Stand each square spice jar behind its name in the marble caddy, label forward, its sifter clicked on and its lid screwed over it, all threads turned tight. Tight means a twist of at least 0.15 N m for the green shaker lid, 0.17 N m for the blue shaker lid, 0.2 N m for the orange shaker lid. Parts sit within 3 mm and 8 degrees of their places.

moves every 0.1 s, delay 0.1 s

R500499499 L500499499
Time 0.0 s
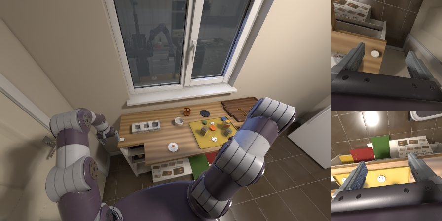C544 R602674332499600500403499476094e575558306 L403677356499600500403499477094e421572310 E486544

R500496499 L500496499
R499489499e499490500 L499489499e500491500
R499481499e500482500 L499481498e500483500
R500475498e499477500 L499476499e500478500
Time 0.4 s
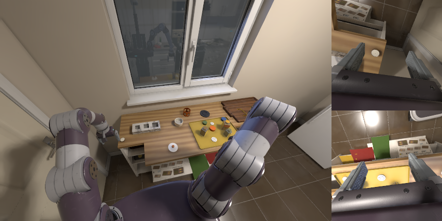C544 R602673332500600500403499476094e575557305 L403676356499600499403499476094e422572309 E486544

R499475498e499478499 L500476499e500478500
R499478499e500479501 L500479499e500480501
R500486499e503484503 L500486499e499485502
hold
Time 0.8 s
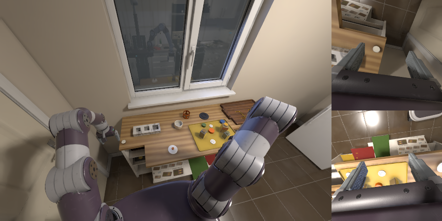C544 R602673332499600500403499476094e575558305 L403676356499600499403499476094e422572310 E486544

hold
R499499499
L499498498
hold
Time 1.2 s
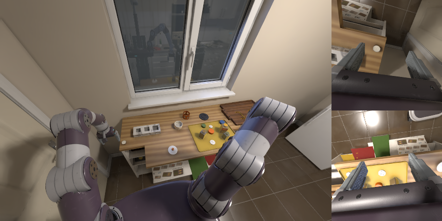C544 R602674332499600499403499476094e576558306 L403677356499600499403499476094e421572310 E486544

B501499498
B503497490
B506493478
B509488464
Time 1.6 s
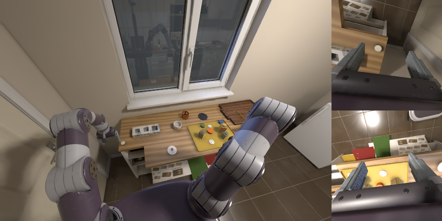C544 R603674332500600500403500476094e575558307 L403677356500600500403500476094e421572309 E486544

B512484452
B515480441
B517477433
B518475427
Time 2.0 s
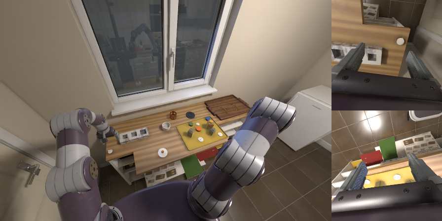C544 R603674332500600499403499476094e576558306 L403677356500600499403499476094e422572310 E486544

B519474423
B519474423
B519474424
B518475427
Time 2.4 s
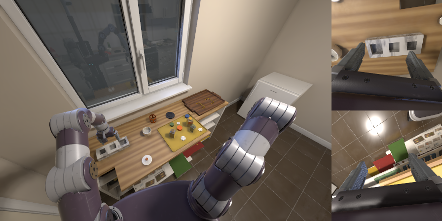C544 R603674332499600499403499476094e573558306 L403677356499600499403499476094e419572306 E486544

B516478434
B514481443
B512484454
B509488466
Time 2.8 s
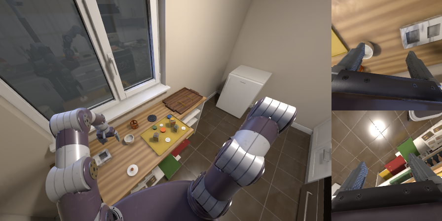C544 R602674331499600499403499476094e573558305 L403677355499600499403499477094e419572307 E486544

B505494480
B503498490
B504499490
B508498480
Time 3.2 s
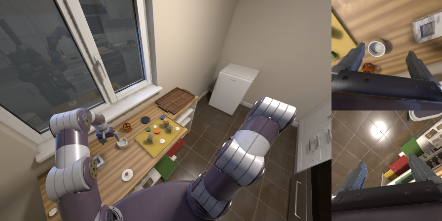C544 R602674332499600500403499476094e575557305 L403677356499600499403499476094e421572309 E486544

B513496466
B518495454
B522493443
B526492434
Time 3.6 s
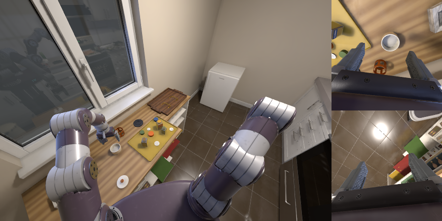C544 R602674332499600500403499476094e574558307 L403677356500600500403499476094e420572308 E486544

B528491428
B529490424
B530490422
B530490423
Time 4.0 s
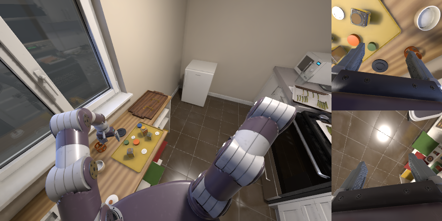C544 R603674332499600500403499476094e574558306 L403677356500600499403499476094e420572306 E486544

B528491426
B526491433
B523493442
B519494452
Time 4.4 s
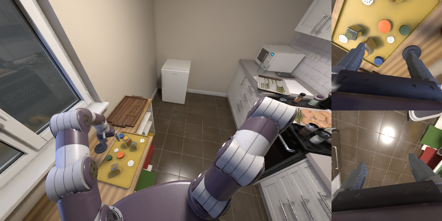C544 R602674332499600499403499476094e574558305 L403677356499600499403499476094e420572306 E486544

B514496463
B509497477
B503499490
hold
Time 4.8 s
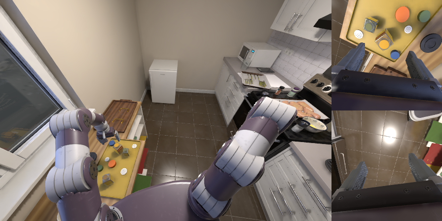C544 R602674331499600499403499476094e575558305 L403677355499600499403499477094e421572308 E486544

hold
hold
hold
hold
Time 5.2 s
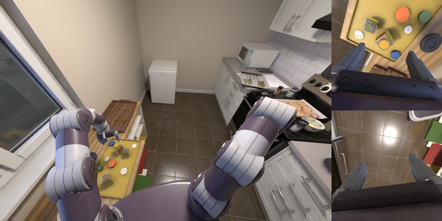C544 R602674332499600500403499476094e576558306 L403677356499600499403499476094e422572310 E486544

hold
hold
hold
E506501
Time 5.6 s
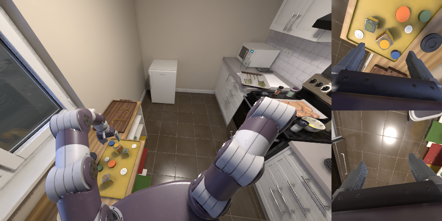C544 R602674332499600499403499476094e575558306 L403677356499600499403499476094e421572310 E486544

E525502
E554505
E587508
E617511
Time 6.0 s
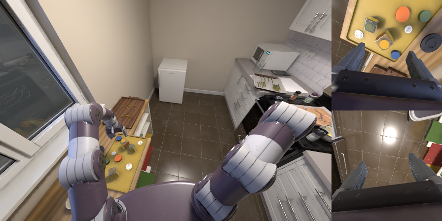C545 R615674318499600500401499489094e584557296 L420677367499600499401499489094e432572319 E493544

E640514
E654515
E659516
E654515
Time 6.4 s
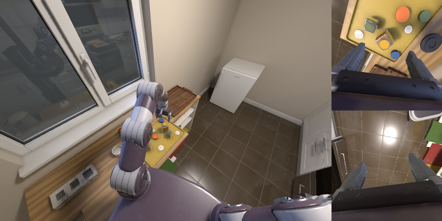C548 R644672228499600500415499553094e607556229 L523676388499600500415499553094e502571343 E532548

E638513
E614511
E583508
E549505
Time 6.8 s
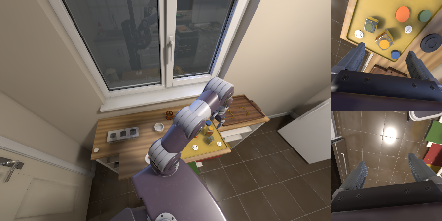C551 R626672162499600500450499587094e593555180 L594675360499600500450499587094e554570329 E560551

hold
hold
hold
hold
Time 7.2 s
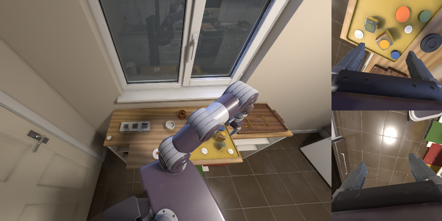C552 R617671147499600501461499592094e586555169 L609675348499600500461499592094e566570322 E567552

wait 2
L499504495500488500500
L500510489500474500466
L500515484500462500500
L500517481500454499500
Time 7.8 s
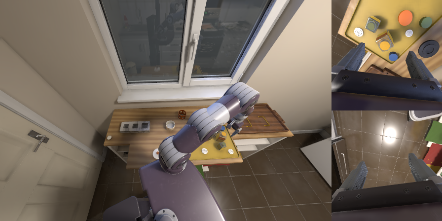C552 R617671147499600501461499592094e587555169 L609677345499600500445499584083e567570321 E567552

L500519479500450499500
L500519478500448499500
L500520479500449500500
L499520480500453500500
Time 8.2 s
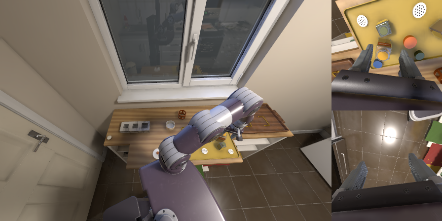C552 R617671147499600501461499592094e586555169 L609685337500600501404499528060e570574318 E567552

L499521486500467499500
L499520493500482499500
L499513498
hold
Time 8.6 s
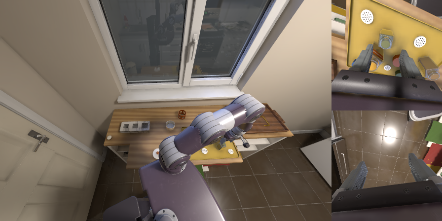C552 R617671147499600501461499592094e586555170 L609694331499600501402499478060e574579316 E567552

L498500501500500500500
hold
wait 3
L498498501
hold
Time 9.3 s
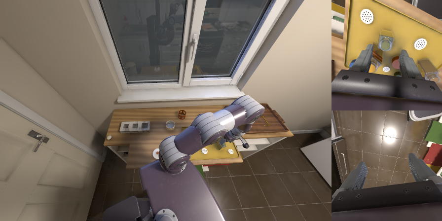C552 R617671147499600501461499592094e586555169 L609695331499600501403499477060e574580316 E567552

hold
hold
L500510501500501499500
L501521502500503499500
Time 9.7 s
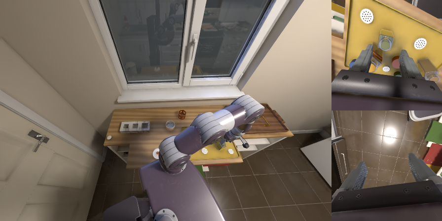C552 R617671147499600501461499592094e586555169 L610695331500600501403500477060e574580316 E567552

L500528502
L499529501500501500500
L499527501
L499522500
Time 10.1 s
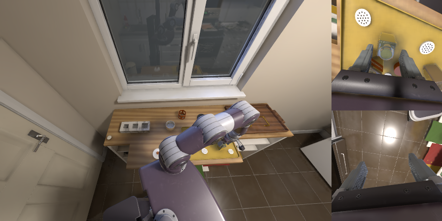C552 R617671147499600501461499592094e586555169 L610707331499600501402499479060e577589317 E567552

L498513500
L498504500
hold
L499499501500500500473
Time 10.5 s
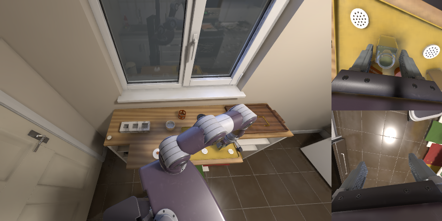C552 R617671147499600501461499592094e586555169 L610712331500600501402500479060e578595318 E567552

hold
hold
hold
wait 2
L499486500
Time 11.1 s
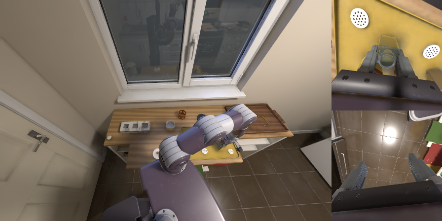C552 R617671147499600501461499592094e586555169 L610712331499600501402499479042e578595318 E567552

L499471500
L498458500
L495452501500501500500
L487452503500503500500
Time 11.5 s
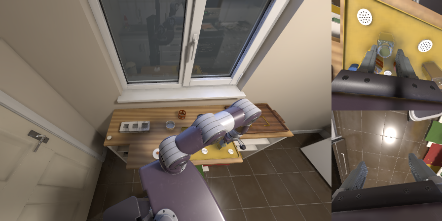C552 R616671147499600501461499592094e586555169 L609700331500600501402500480043e576586317 E567552

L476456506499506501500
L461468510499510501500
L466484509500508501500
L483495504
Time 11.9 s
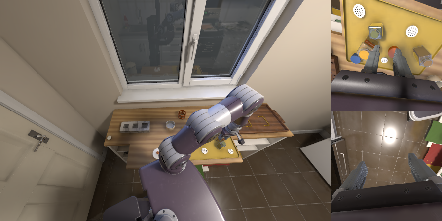C552 R617671147499600501461499592094e586555170 L598684334500600501401500490033e567569317 E567552

hold
hold
L507505499500497500500
L515511498500494499527
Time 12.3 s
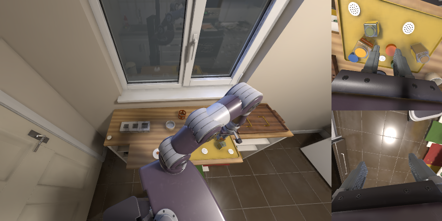C552 R617671147499600501461499592094e586555170 L597684334499600501400500490033e565567317 E567552

L524517496499491499500
L529520496499489500500
L524521497499491500500
L515517498500494499500
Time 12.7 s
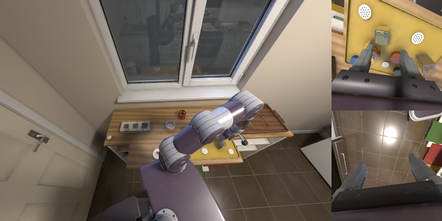C552 R617671147499600501461499592094e587555169 L608692333499600500403499477060e571576317 E567552

L506509499
hold
hold
hold
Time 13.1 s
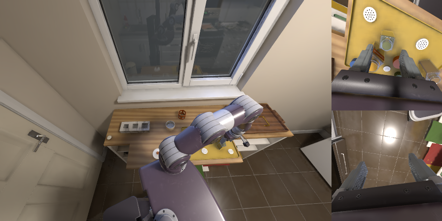C552 R617671147499600501461499592094e586555169 L611695332500600500404500474060e574581317 E567552

L500511501500498500500
L500522501500497500500
L499528501
L499528501
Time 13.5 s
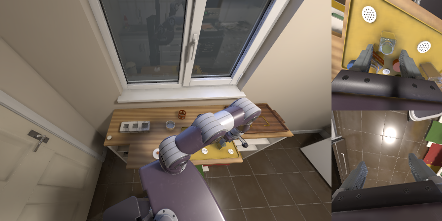C552 R617671147499600501461499592094e586555169 L611701332500600500404500471060e575585317 E567552

L498527500
L498522500
L499513500
L499504501
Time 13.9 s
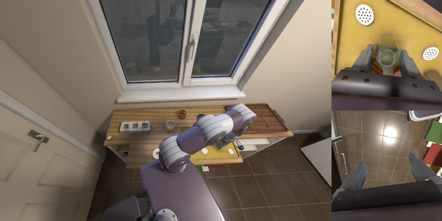C552 R617671147499600501461499592094e586555169 L611712332499600500404500471060e578595318 E567552

hold
L498499500500500500473
hold
hold
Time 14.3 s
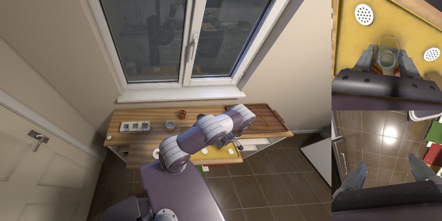C552 R617671147499600501461499592094e586555169 L611712332500600500404500471042e578596318 E567552

hold
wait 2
L499486501
L499471501
L498458501
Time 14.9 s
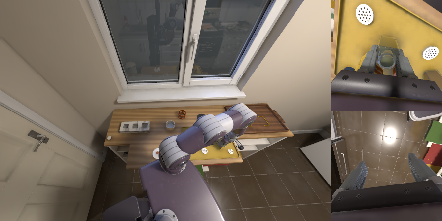C552 R616671147499600501461499592094e586555169 L611709332500600500404500471042e577594318 E567552

L495452501500501500500
L487451503499503500500
L475456506499506500500
L460467510500510501500
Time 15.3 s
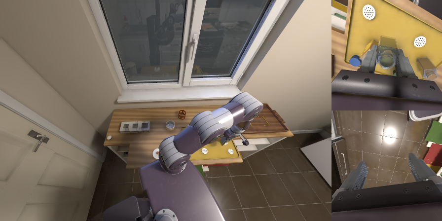C552 R616671147499600501461499592094e586555170 L607690333501600500403501474042e572578317 E567552

L447479512500514501500
L439491514500516501500
L437498515500516501500
L436501515500516501500
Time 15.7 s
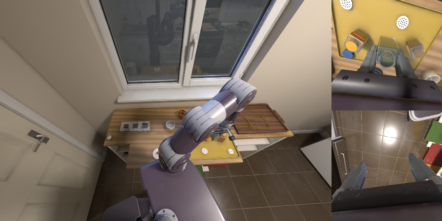C552 R617671147499600501461499592094e587555169 L586683338501600500400501495042e560565320 E567552

L437502514500516501500
L436502514501516501500
L435502514501517501500
L436502514500517501500
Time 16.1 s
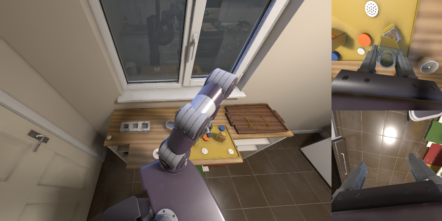C552 R617671147499600501461499592094e587555169 L560684344501600500402501518042e547561328 E567552

L436502514500516502500
L435502514501516501500
L436502513500516501500
L436501513500516501500
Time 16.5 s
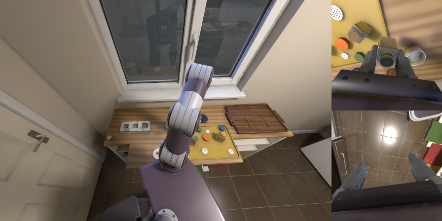C552 R617671147499600501461499592094e587555169 L534685350501600500409501541042e530560337 E567552

L435502513500517501500
L435502513501517501500
L435502513501516501500
L436502513500516501500
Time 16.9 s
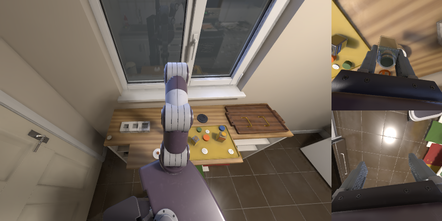C552 R617671147499600501461499592094e587555169 L508686356501600500421501562042e510561342 E567552

L436502513500517501500
L436503513500517501500
L436502513501516502500
L437502513501516502500
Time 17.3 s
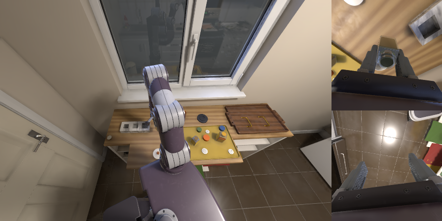C552 R617671147499600501461499592094e587555169 L479687363501600500441501581042e486565342 E567552

L437502513500516501500
L437502513500516501500
L436501514501517501500
L437501514501517502500
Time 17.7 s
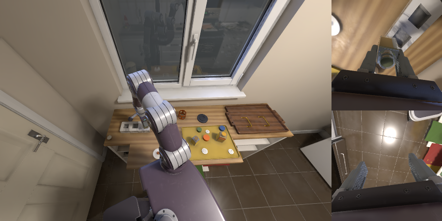C552 R617671147500600501461499592094e587555169 L453689369502600500462501592042e471571341 E567552

L438502514500516502500
L437502514500516501500
L439502513501516501500
L442506512501516501500
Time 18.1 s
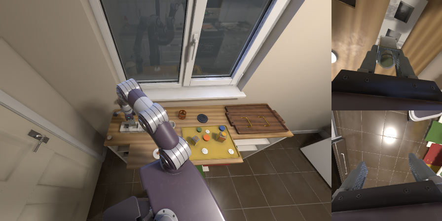C552 R617671147500600501461499592094e588555169 L430690374501600499481501598042e462580340 E567552

L450510510501514501500
L468517506501508502500
L485520503501504502500
L496513501
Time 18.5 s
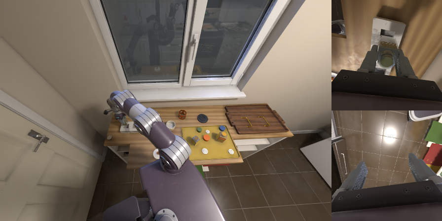C552 R617671147500600501461499592094e588555169 L413695378501600500497500600042e453595340 E567552

L500504500
hold
hold
hold
hold
